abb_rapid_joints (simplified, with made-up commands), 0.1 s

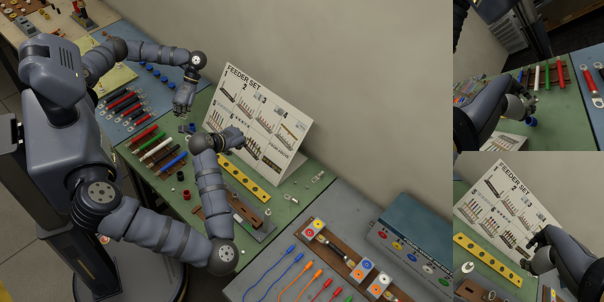R joints 61 35 -68 126 30 -78 50, 501 -33 1017, 25 4 -97, 84 49 24, 14, tips 15 27 124, 15 68 126, 7 43 74, -10 40 66, -21 39 60. L joints 52 57 -61 91 110 -101 -97, 396 291 906, -15 2 -99, 67 74 -9, 4, tips 15 -34 124, 16 -60 125, 7 -45 63, -10 -41 57, -22 -41 51. Torso joints 728. Base. Camera 204 -744 2027, 21 56 -80, 93 -36 0
T_ROB_R: MoveAbsJ [61.0,35.2,-68.1,125.9,30.0,-78.0,50.4], v10, fine, tool0;
T_ROB_R: g_MoveTo 13.6;
T_ROB_R: Set_thumb [15.1,26.6,124.0];
T_ROB_R: Set_index [14.7,67.6,125.7];
T_ROB_R: Set_middle [6.6,43.0,73.7];
T_ROB_R: Set_ring [-9.7,40.1,66.2];
T_ROB_R: Set_little [-21.2,39.2,59.6];
T_ROB_L: MoveAbsJ [51.5,56.9,-60.7,91.4,110.1,-101.0,-97.3], v10, fine, tool0;
T_ROB_L: g_MoveTo 3.6;
T_ROB_L: Set_thumb [15.5,-33.8,124.4];
T_ROB_L: Set_index [15.5,-60.4,125.3];
T_ROB_L: Set_middle [6.6,-44.6,63.4];
T_ROB_L: Set_ring [-10.3,-41.4,56.6];
T_ROB_L: Set_little [-21.7,-41.3,51.2];
Set_torso [727.6];
Set_base [0.0,0.0,0.0];

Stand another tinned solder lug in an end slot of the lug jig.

T_ROB_R: MoveAbsJ [56.9,27.4,-74.4,130.6,4.9,-86.1,59.3], v400, fine, tool0;
T_ROB_R: g_MoveTo 13.9;
T_ROB_R: Set_thumb [14.4,26.7,124.1];
T_ROB_R: Set_index [14.6,67.3,125.6];
T_ROB_R: Set_middle [6.5,43.1,73.9];
T_ROB_R: Set_ring [-9.7,40.0,65.9];
T_ROB_R: Set_little [-21.0,39.2,59.8];
T_ROB_L: MoveAbsJ [53.8,52.2,-59.3,88.9,114.6,-98.9,-80.7], v400, fine, tool0;
T_ROB_L: g_MoveTo 0.0;
T_ROB_L: Set_thumb [16.3,-43.3,121.7];
T_ROB_L: Set_index [16.9,-51.4,122.6];
T_ROB_L: Set_middle [6.6,-44.5,63.3];
T_ROB_L: Set_ring [-10.5,-42.6,55.9];
T_ROB_L: Set_little [-21.3,-41.3,51.1];
